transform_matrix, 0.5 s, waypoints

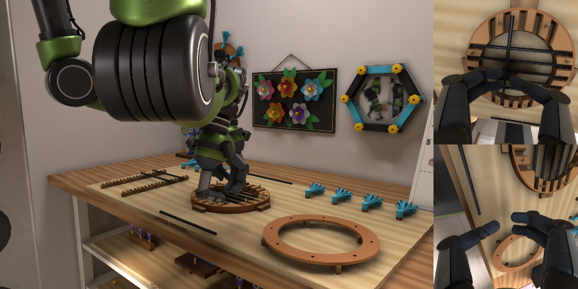R 322 -69 820, 31 0 -95, 95 0 31, 17, tips 0 -18 129, 12 16 130, -12 16 131. L 469 70 799, 3 12 -99, -4 -99 -12, 9, tips 0 14 130, 12 -13 131, -12 -13 130. Base. Camera -181 -543 1048, 70 70 -17, 70 -71 -2
right matrix: -0.002 0.950 0.313 0.322 1.000 0.001 0.003 -0.069 0.003 0.313 -0.950 0.820; gripper: 0.017; thumb: 0.000 -0.018 0.129; index: 0.012 0.016 0.130; middle: -0.012 0.016 0.131
left matrix: 0.999 -0.037 0.034 0.469 -0.041 -0.992 0.117 0.070 0.029 -0.118 -0.993 0.799; gripper: 0.009; thumb: 0.000 0.014 0.130; index: 0.012 -0.013 0.131; middle: -0.012 -0.013 0.130
base: 0.000 0.000 0.000

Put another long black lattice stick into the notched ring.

right matrix: 0.003 0.953 0.304 0.322 1.000 -0.002 -0.004 -0.068 -0.003 0.304 -0.953 0.821; thumb: 0.000 -0.017 0.129; index: 0.012 0.016 0.131
left matrix: 0.998 -0.046 0.044 0.473 -0.052 -0.988 0.142 0.074 0.037 -0.144 -0.989 0.793; gripper: 0.017; thumb: 0.000 0.017 0.129; index: 0.012 -0.016 0.131; middle: -0.012 -0.016 0.130
